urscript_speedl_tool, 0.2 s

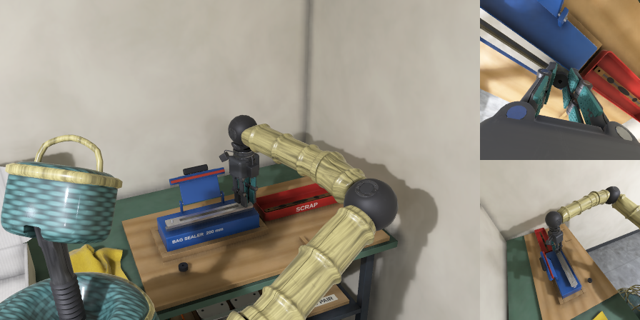R -12 822 1314, 0 100 1, 75 0 66, 22. Camera 1777, -2 47 89, 100 3 0

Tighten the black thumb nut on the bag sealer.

speedl(in_tool([-0.001, 0.000, -0.005, 0.01, -0.05, 2.00]), a=5)
rq_move(225)
